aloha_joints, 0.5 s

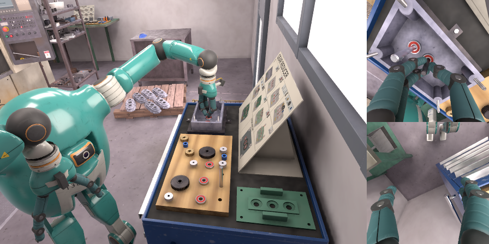R joints 109 68 -55 122 114 -103 -6, 367 -149 1073, 0 0 -100, 0 100 0, 126, tips 0 -75 146, 12 74 147, -12 74 147. L joints 125 117 -102 112 -78 96 -5, 344 493 1009, -7 7 -100, 91 -40 -9, 0, tips 0 8 146, 12 -10 148, -12 -3 145. Torso joints 437. Base. Camera 842 -281 1534, -54 66 -52, 80 59 -8
[2.186, 2.044, -1.777, 1.962, -1.354, 1.673, -0.087, 0.00, 0.000, 0.008, 0.146, 0.012, -0.010, 0.148, -0.012, -0.003, 0.145, 1.906, 1.184, -0.958, 2.134, 1.986, -1.800, -0.108, 1.00, 0.000, -0.075, 0.146, 0.012, 0.074, 0.147, -0.012, 0.074, 0.147, 0.437, 0.000, 0.000, 0.000]

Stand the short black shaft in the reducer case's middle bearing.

[2.185, 2.044, -1.778, 1.963, -1.354, 1.671, -0.087, 0.06, 0.000, 0.014, 0.145, 0.012, -0.016, 0.147, -0.012, -0.009, 0.145, 1.905, 1.184, -0.958, 2.134, 1.986, -1.800, -0.108, 1.00, 0.000, -0.075, 0.146, 0.012, 0.074, 0.147, -0.012, 0.074, 0.147, 0.437, 0.000, 0.000, 0.000]
